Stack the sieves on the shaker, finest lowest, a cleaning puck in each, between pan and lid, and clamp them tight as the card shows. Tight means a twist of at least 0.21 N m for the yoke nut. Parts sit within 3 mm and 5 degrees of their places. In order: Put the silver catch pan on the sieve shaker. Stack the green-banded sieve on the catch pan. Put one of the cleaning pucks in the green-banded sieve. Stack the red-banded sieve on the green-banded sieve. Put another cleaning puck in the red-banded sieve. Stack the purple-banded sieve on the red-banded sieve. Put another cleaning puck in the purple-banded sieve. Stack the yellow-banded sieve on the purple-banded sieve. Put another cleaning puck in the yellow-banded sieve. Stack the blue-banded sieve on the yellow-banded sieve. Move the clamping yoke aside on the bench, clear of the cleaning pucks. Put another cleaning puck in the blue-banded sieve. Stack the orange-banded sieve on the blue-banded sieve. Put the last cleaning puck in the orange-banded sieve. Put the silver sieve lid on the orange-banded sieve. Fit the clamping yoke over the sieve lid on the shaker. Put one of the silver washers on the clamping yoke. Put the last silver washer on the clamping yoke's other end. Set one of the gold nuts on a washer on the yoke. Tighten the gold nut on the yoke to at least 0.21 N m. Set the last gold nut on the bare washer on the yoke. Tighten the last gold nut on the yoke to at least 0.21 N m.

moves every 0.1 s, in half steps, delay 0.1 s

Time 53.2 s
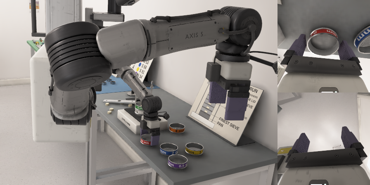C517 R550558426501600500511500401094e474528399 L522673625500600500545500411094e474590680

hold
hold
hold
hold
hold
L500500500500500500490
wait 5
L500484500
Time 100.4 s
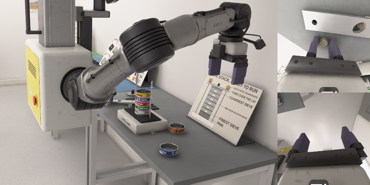C517 R567558495500600500544500410094e506528443 L461675753500600500595500468028e403593708

L500502500500500500493
hold
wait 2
L500486500
L500466497
L503436489500502500500
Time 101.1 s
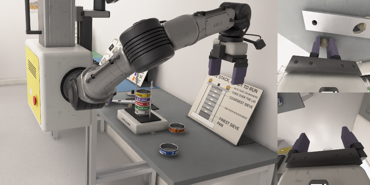C517 R567559495500600500544500410094e506528443 L461674753500600500595500468023e403593708

L509418477500506500500
L517410458500510500500
L521414439500512500500
L526420427499514501500
L530428420499518501500
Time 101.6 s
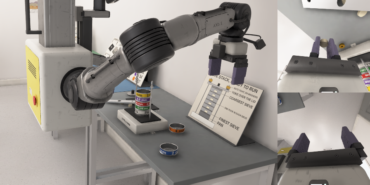C517 R567559495500600500544500410094e506528443 L464652742500600501592500461023e394586707

L534432415499518501500
L536436414499518501500
L539438414499520499500e510486504
L543442412499520499500e520484506
L546444413499520501500
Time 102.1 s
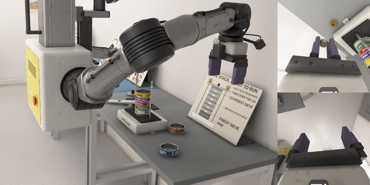C517 R567559495500600500544500410094e506528443 L473635720501600501584500446023e392582707

L550448411499522501500
L558452414499522501500
L565458418499522501500
L575468425500524500500
L585480432499524499500e593488500
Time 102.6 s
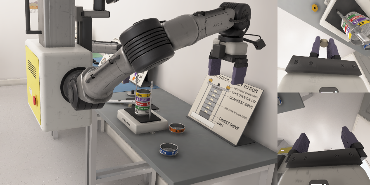C517 R567559495500600500544500410094e506528444 L488622698500600501572501431023e405579709

L594492444499524499500e602492495
L596504455500522500500e602494489
L582518466500518500500
L561526476500512500500
L534540489500508500500
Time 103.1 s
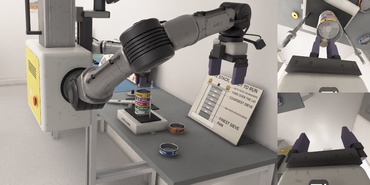C517 R567558495500600500544500410094e505529444 L511623686500600500558500418023e430578707

L513546496
L501546499
L500540500
L500524500
L500508500
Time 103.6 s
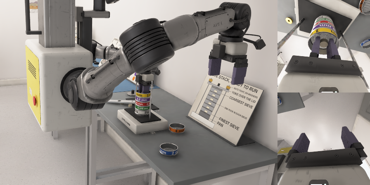C517 R567559495500600500544500410094e506528444 L514634684499600500556501417023e435583706

hold
hold
L500500500
hold
hold
hold
L500500500500500500515
L500500500500500500508
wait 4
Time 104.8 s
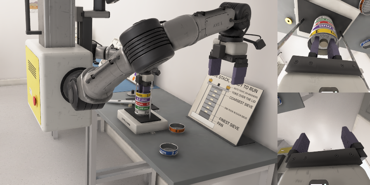C517 R567558495500600500544500410094e506528444 L514634684500600500556501417031e435583706

L500494500
L500482500
L500470500
L504464501
L514466503500498500540
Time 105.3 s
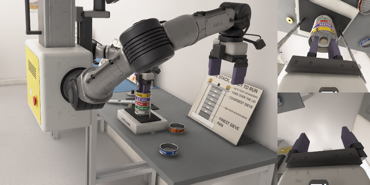C517 R567558495500600500544500410094e506528444 L514630684500600500556501417031e435582706

L537470506500498500540
L558474504500498500540
L572480496500498500540
L576492478500496500540
L574506449501498499540e574496466
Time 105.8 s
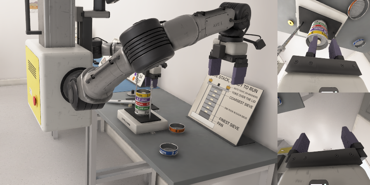C517 R567558495500600500544500410094e506528444 L525623685500600500557500418040e445579703

L567518422501500499540e574502464
L554524407500502500537e565508464
L541530403e561516462
L533536403e554516463
L526540401
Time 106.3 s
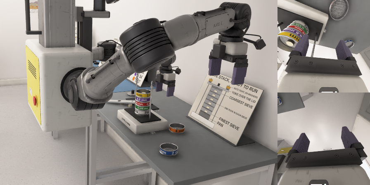C517 R567559495500600500544500410094e506528444 L541627666499600500557501418085e464581693

L517546401499502499500
L512548401
L506552401500502500500
L503552404
L500554404e538526456
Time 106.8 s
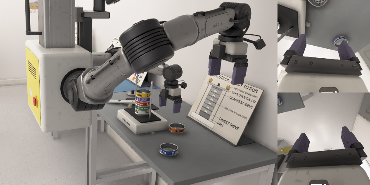C517 R567558495500600500544500410094e505529444 L545639640500600500557501418094e476588683

L498556404
L496554405
L496554408
L498552412
L496546422
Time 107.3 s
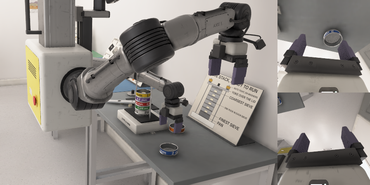C517 R567559495500600500544500410094e506528444 L544654615499600501556501417094e486596670

L496532442
L497520466
hold
L500502497
hold
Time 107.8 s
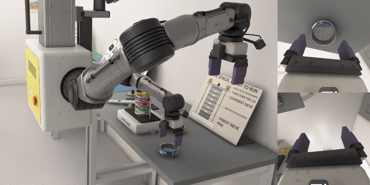C517 R567558495500600500544500410094e506528444 L544661601500600500556501417094e490602661

hold
L499512501499502499500e500502500
L499526501e499504501
L499538501e497516497
L500542500
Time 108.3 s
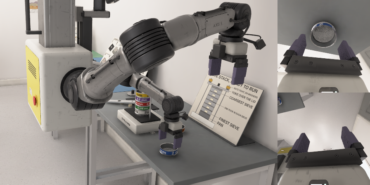C517 R567559495500600500544500410094e506528444 L544665602500600500556500417094e490602661

L500540500
L500532500
L500516500
hold
L500500500
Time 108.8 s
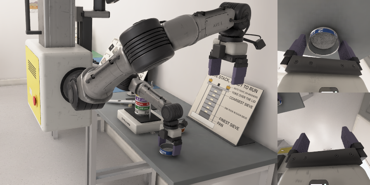C517 R567558495500600500544500410094e506528444 L544672602500600500556500417094e489607660

L500500500500500500480
hold
hold
hold
hold
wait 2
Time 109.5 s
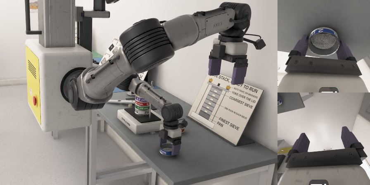C517 R567559495500600500544500410094e506528444 L544672602500600500556500417082e489607660

hold
L500484500500500500490
L497466503
L491440511
L483424523500502500500
L470416541500504500500e479450552
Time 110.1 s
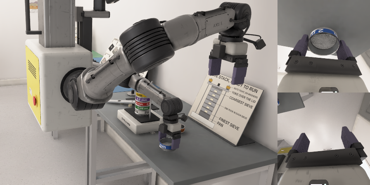C517 R567558495500600500544500410094e506528444 L542664603501600500555499417082e489604662

L459422555500504500500e466448565
L449430565501504501500e454452571
L445436569501504501500e446462570
L446438573500504500500e440464568
L445442575499504501500e435466565
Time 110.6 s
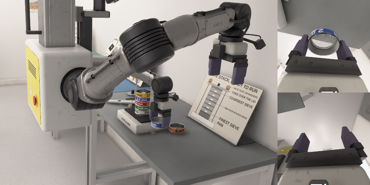C517 R567559495500600500544500410094e506528443 L530645618501600500552500415082e479592679

L445444578500506503500e428466563
L445448580e425466560
L446452582500504500500e418470556
L444454583500506500500e414474552
L450452586
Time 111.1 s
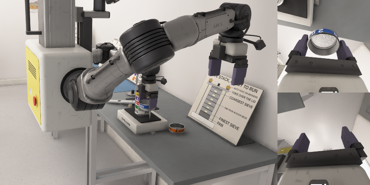C517 R567558495500600500544500410094e506529443 L516630639501600500549499413082e460584695

L453462589500504503500
L460462593501504501500
L467470597501504501500
L481478603500504500500
L497486602
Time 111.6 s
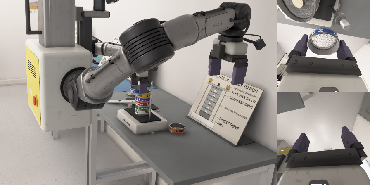C517 R567558495500600500544500410094e505528444 L506621664500600500545500411082e437578705

L521494592e483492503
L538502578
L542506554
L534506531
L521504513
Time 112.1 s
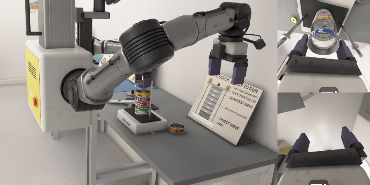C517 R567558495500600500544500410094e505529444 L512620684500600499544499410082e433578706

hold
hold
hold
Re501492496 L500512500501500501500e500494500
L500522500
L499524499
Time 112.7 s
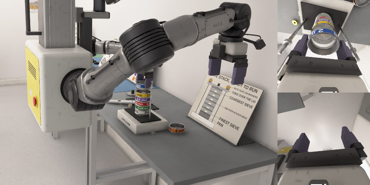C517 R567559495500600500544500410094e506528444 L514622685500600500544500410082e435578706

L499524499
L499518501
L500516500
L500508500
hold
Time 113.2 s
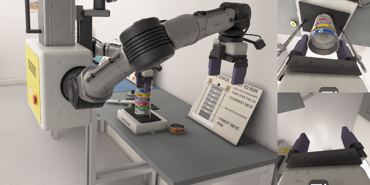C517 R567559495500600500544500410094e506528443 L514627684500600500544500410082e435580706

L500502500
hold
L500502500500500500514
hold
hold
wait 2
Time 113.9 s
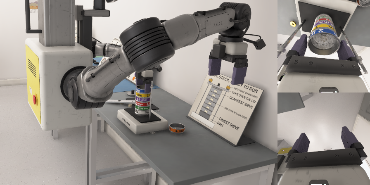C517 R567559495500600500544500410094e506528443 L514628684500600500544500410092e435580706

hold
L500498500
L500482500
L501464501
L504450507500502500500
L508446511500504500460
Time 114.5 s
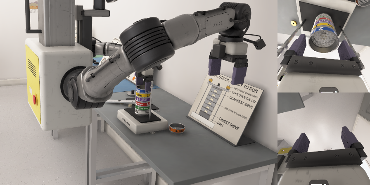C517 R567558495500600500544500410094e506528443 L514624685500600500544500410094e435578706

L521452527500510500460
L534466543500514500460
L535486564500520500460
L527502581500524500500e520494494
L504520595501524501500
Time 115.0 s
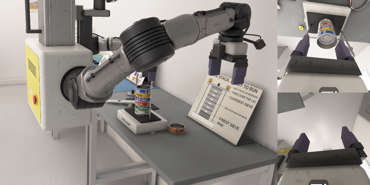C517 R567558495501600500544500410094e506528443 L520614693500600500535500406072e439575705

L485530602503524500500
L467542603501522499500
L457548599500520500500
L450554592500520500500
L447556586501520499500e460516508
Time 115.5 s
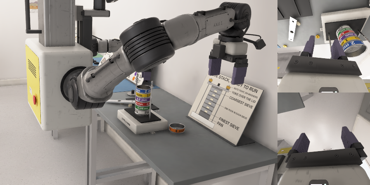C517 R567558495500600500544500410094e506528443 L516622719500600500514500401050e435578706

L443560582501518499500e462518507
L439564578500518500500e466522506
L436566575501518501500e467522504
L436566572503518500500e473522504
L436566569501518499500e473524501
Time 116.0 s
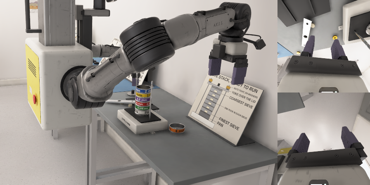C517 R567559495500600500544500410094e506528443 L501638740500600500497500400050e426584707

L436566566500518500500e483524500
L438564565500518500500
L443558559500516500500
L455546545500512500500
L470530530503508500500
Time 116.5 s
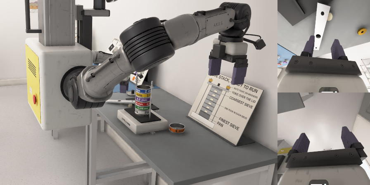C517 R567559495500600500544500410094e506528443 L484655758500600499481499402050e423591707

L486514514503504500500
L494504506
hold
hold
L501514499497500489500
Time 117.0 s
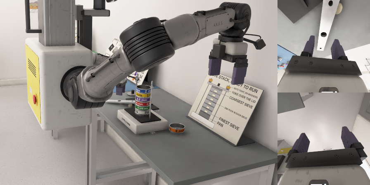C517 R567558495500600500544500410094e506528443 L480659762500600500477500403050e423593707

L501530499494500480500
L497548500496500484500
L499554499499500493474
L501550499
L500538500
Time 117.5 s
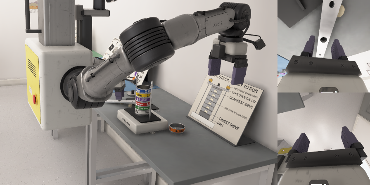C517 R567559495500600500544500410094e506528443 L480668762510599498477500403050e422597706

L499522501
hold
hold
hold
hold
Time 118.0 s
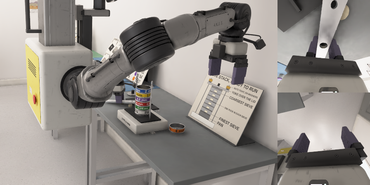C517 R567558495500600500544500410094e506528443 L480673762510599498477500403034e424600705

L497484500503500511500
L496470501504500521500
L496460499503504517500
L496462496501512507500e487472507
L487474490500520500500
